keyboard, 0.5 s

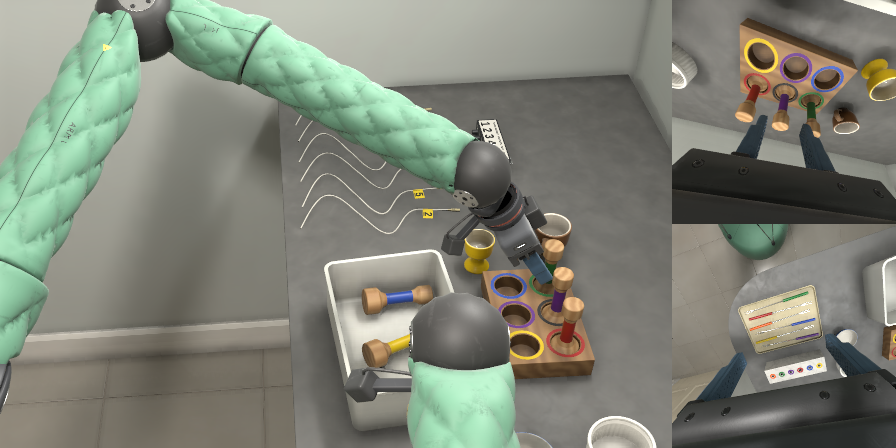R 97 832 540, 0 100 0, -2 0 100, 110. L 282 980 1006, 50 86 8, -16 0 99, 46. Camera 1131, -1 67 74, 100 1 0

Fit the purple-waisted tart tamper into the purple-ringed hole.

R> d1 f1 L> d33 f66 w4 e1
